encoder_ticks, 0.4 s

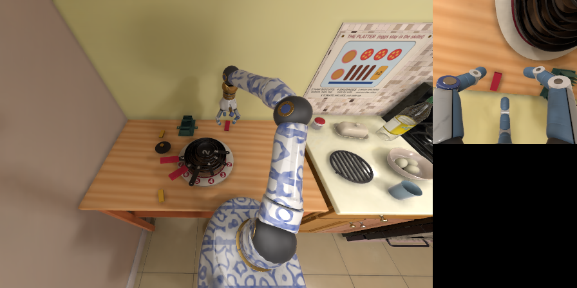R joints 19 51 54 68 -39 77 -37, 624 96 158, 2 3 -100, 38 93 4, 74, tips 0 -45 147, 39 23 146, -39 23 146. Torso joints 569. Base. Head 0 52. Camera 16 151 707, 62 0 -78, 0 -100 0
2260,2630,2663,2821,1607,2927,1629,74,0,-45,147,39,23,146,-39,23,146,569,0,0,2048,2048,2636

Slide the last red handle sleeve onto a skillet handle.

2195,2753,2614,2679,1531,2876,1510,74,0,-44,147,38,22,146,-39,22,146,569,0,0,2048,2047,2636
